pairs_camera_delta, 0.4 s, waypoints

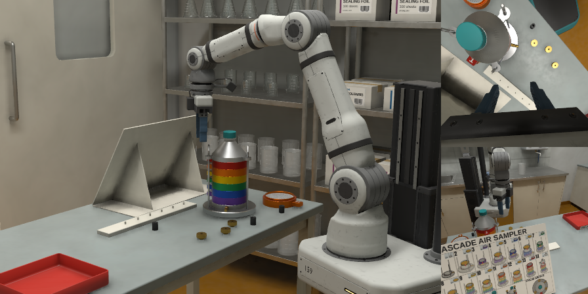R -55 -33 1969, -1 98 20, 17 20 -96, 59. Base. Camera 621, 0 -98 -20

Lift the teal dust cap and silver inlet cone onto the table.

position x=+68 y=-50 z=+50 rotation rx=-0.3 ry=+38.7 rz=+7.8 | base forward=+0 left=+0 turn_left=+0.0
